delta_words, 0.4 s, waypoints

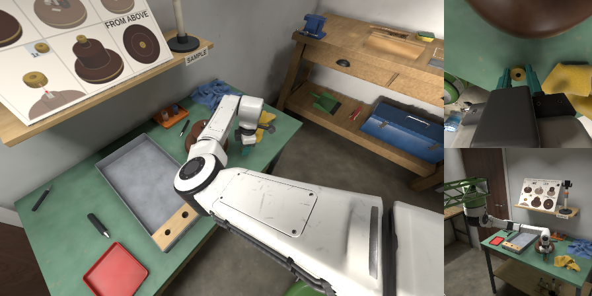R 96 607 446, 0 100 0, -13 0 99, 33. Base. Head -40 53. Camera 633, 0 80 60, 100 0 0

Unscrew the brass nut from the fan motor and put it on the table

R down 13 near 1 tipaway 0 open 17
